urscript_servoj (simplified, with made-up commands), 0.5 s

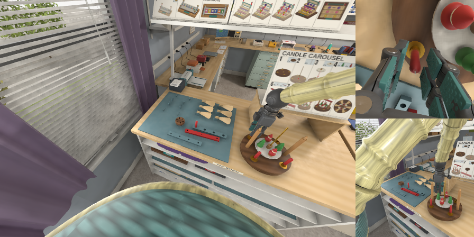R joints 135 23 21 111 -52 -42 126, 699 -211 97, 0 -1 -100, -99 -13 0, 30. Torso joints 671. Camera 125 30 660, 64 26 -72, 38 -93 0
servoj([2.3531, 0.4092, 0.3710, 1.9314, -0.9091, -0.7266, 2.2025])
rq_move(187)
set_torso([0.671])

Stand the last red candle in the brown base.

servoj([2.4128, 0.3792, 0.4415, 1.9365, -0.8504, -0.7988, 2.2169])
set_torso([0.672])
